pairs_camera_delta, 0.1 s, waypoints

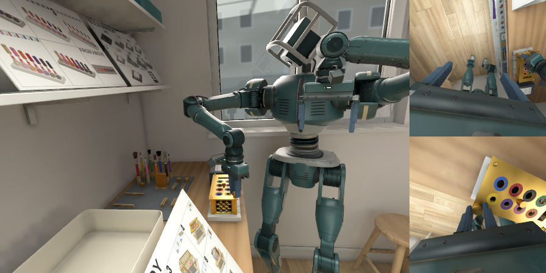R 114 208 794, 6 97 24, -46 -19 87, 23. L 336 -28 593, 6 97 24, -84 -8 54, 110. Base. Camera 517, -6 -97 -24

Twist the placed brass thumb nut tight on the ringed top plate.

R: position x=-2 y=+0 z=+1 rotation rx=+1.0 ry=+15.3 rz=+3.9 grip=-23 | L: position x=+0 y=+0 z=+0 | base forward=+0 left=+0 turn_left=+0.0
